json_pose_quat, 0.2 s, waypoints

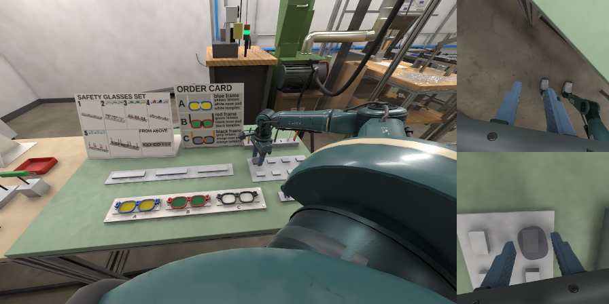R 394 -476 30, 2 2 -100, 92 -40 1, 50. L 461 324 131, 0 0 -100, -9 -100 0, 32. Base. Head -40 42. Camera 94 -53 525, 57 -47 -67, -64 -77 0
{"right": {"position": [0.394, -0.476, 0.030], "rotation": [0.003, -0.836, -0.548, -0.012], "gripper": 0.050}, "left": {"position": [0.461, 0.324, 0.131], "rotation": [0.002, 0.999, -0.044, 0.002], "gripper": 0.032}, "base": [0.000, 0.000, 0.000], "head": [-0.691, 0.734]}

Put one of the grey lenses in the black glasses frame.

{"right": {"position": [0.394, -0.476, 0.031], "rotation": [0.004, -0.838, -0.545, -0.012], "gripper": 0.032}, "left": {"position": [0.461, 0.325, 0.132], "rotation": [0.001, 0.999, -0.043, 0.001]}}
